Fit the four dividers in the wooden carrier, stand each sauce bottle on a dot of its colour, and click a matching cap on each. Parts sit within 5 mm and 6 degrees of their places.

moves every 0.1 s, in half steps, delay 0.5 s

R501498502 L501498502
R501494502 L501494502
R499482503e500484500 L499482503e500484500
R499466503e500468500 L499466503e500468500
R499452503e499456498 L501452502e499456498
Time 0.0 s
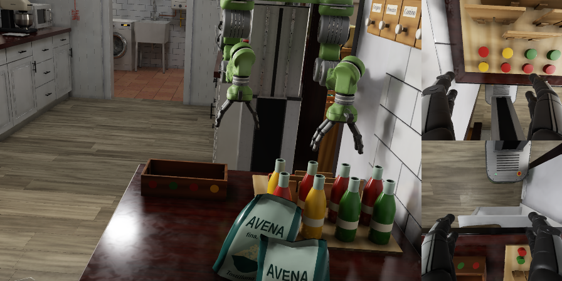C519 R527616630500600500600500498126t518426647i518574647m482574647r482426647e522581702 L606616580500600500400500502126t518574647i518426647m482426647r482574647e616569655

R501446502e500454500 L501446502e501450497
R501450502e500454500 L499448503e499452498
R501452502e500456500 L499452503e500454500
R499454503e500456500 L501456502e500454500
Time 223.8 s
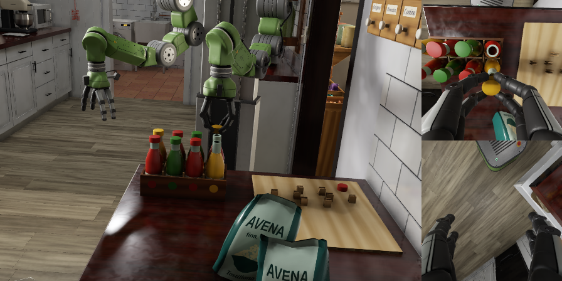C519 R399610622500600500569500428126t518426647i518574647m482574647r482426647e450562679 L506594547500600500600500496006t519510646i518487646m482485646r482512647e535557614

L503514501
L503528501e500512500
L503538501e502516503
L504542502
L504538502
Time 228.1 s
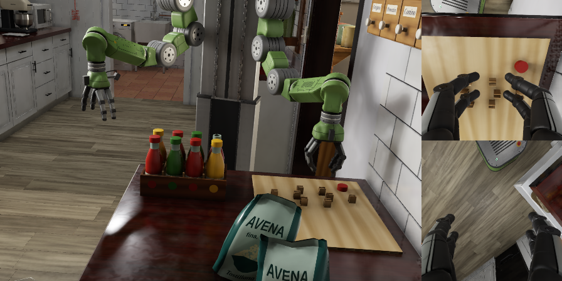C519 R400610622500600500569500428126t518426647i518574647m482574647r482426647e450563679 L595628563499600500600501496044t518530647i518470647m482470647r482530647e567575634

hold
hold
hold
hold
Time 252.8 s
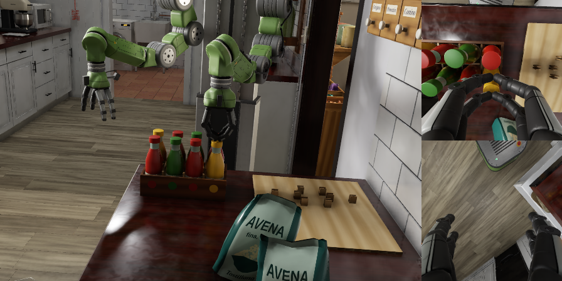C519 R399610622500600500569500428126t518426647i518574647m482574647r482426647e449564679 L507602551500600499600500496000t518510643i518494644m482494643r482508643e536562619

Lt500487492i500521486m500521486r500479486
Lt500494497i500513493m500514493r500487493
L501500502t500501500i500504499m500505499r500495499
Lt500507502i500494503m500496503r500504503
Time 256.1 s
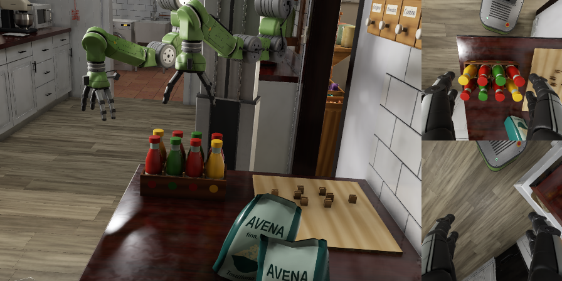C519 R399610622500600500569500428126t518426647i518574647m482574647r482426647e449564679 L484582573500600500600500496126t518574647i518426647m482426647r482574647e529547629

done
